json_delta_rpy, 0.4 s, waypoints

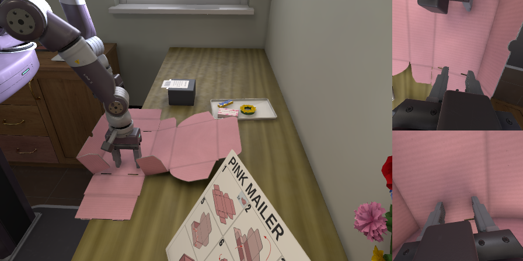R 487 -74 795, 0 1 -100, 100 0 0, 55. L 429 72 894, 27 -8 -96, -96 0 -27, 36. Base. Camera 747 -734 1383, -5 82 -57, 100 6 -1

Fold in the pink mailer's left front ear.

{"right": {"position": {"x": 1.2, "y": -0.2, "z": -1.4}, "rotation": {"roll": -0.5, "pitch": -0.5, "yaw": 0.1}, "grip": 0.59}, "left": {"position": {"x": -73.7, "y": 15.3, "z": -6.4}, "rotation": {"roll": -4.4, "pitch": -13.3, "yaw": -0.8}}, "base": {"forward": 0.1, "left": -0.2, "turn_left": 0.0}}
